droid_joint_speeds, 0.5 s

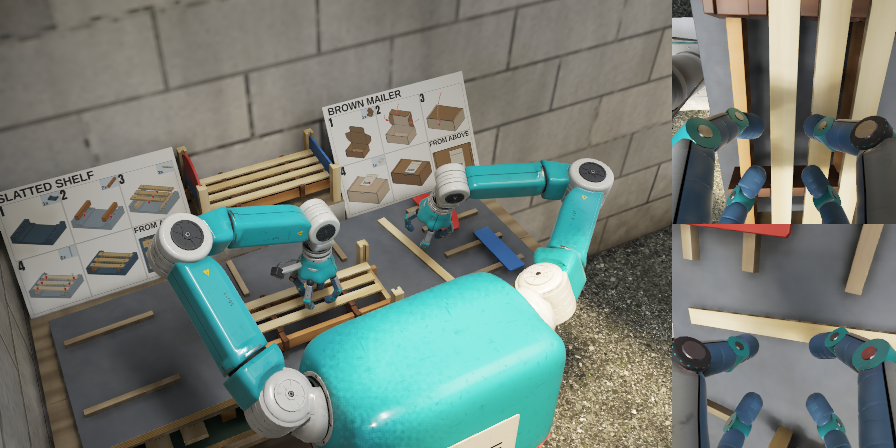R joints 78 76 -60 128 79 -83 -73, 450 -266 113, 38 1 -93, -74 60 -29, 50, tips 0 -32 123, 31 0 123, 0 32 123, -32 0 123. L joints 121 43 -93 114 -67 73 134, 363 64 137, 5 3 -100, 71 70 6, 41, tips 0 27 123, 27 0 123, 0 -27 123, -27 0 123. Torso joints 349. Base. Camera -638 501 1293, 68 -33 -66, -45 -89 -2

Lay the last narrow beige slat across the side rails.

[0.00, 0.00, 0.00, 0.00, 0.00, 0.00, 0.00, 0.60, 0.000, 0.000, 0.000, 0.000, 0.000, 0.000, 0.000, 0.000, 0.000, 0.000, 0.000, 0.000, 0.02, 0.01, 0.02, -0.01, 0.03, 0.02, -0.01, 0.67, 0.000, 0.000, 0.000, 0.000, 0.000, 0.000, 0.000, 0.000, 0.000, 0.000, 0.000, 0.000, 0.000, 0.000, 0.000, 0.000]
